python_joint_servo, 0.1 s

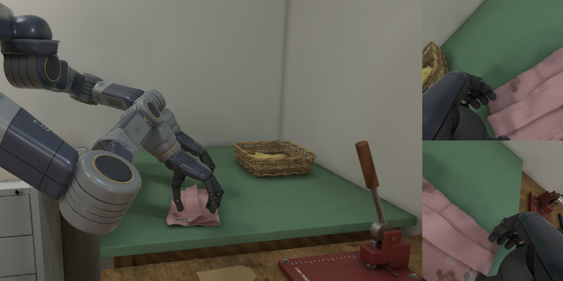R joints 1 60 -79 89 23 -89 74, 472 88 42, 1 0 -100, 99 11 1, 53, tips 16 16 125, 21 82 125, 4 86 125, -12 85 122, -27 86 110. L joints 76 75 -103 113 41 -59 52, 466 283 41, 1 0 -100, -100 -5 -1, 59, tips 15 -11 125, 21 -84 126, 4 -85 125, -12 -85 121, -28 -87 110. Torso joints 525. Base. Camera 472 -776 385, 4 98 -21, 100 -4 2
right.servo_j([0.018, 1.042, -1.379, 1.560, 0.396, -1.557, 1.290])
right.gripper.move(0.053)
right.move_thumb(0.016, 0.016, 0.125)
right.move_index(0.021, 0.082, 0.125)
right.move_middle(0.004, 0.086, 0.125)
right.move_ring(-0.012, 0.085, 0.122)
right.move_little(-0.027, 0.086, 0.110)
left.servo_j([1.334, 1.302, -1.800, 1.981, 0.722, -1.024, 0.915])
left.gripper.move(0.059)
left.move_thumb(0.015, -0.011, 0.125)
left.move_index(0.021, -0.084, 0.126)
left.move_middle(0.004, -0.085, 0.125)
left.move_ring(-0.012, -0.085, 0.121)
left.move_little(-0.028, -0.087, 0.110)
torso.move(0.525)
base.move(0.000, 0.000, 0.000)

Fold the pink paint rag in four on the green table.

right.servo_j([0.018, 1.047, -1.369, 1.544, 0.412, -1.544, 1.268])
right.gripper.move(0.051)
right.move_thumb(0.016, 0.018, 0.124)
right.move_index(0.021, 0.077, 0.125)
right.move_middle(0.004, 0.081, 0.125)
right.move_ring(-0.012, 0.080, 0.122)
right.move_little(-0.027, 0.083, 0.110)
left.servo_j([1.317, 1.307, -1.790, 1.962, 0.744, -1.027, 0.906])
left.gripper.move(0.055)
left.move_thumb(0.015, -0.013, 0.125)
left.move_index(0.021, -0.081, 0.126)
left.move_middle(0.004, -0.081, 0.125)
left.move_ring(-0.012, -0.081, 0.121)
left.move_little(-0.028, -0.084, 0.110)
